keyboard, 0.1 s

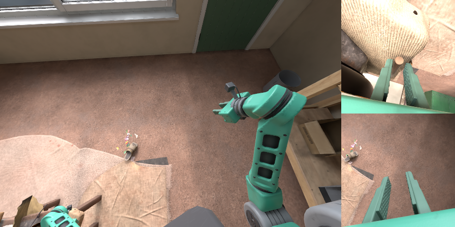R 212 473 207, -19 91 36, 71 -12 69, 32. L -609 915 -421, -13 81 -57, 99 14 -3, 24. Base. Camera 1323, 0 93 36, 100 0 0

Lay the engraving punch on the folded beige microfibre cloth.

L> s1
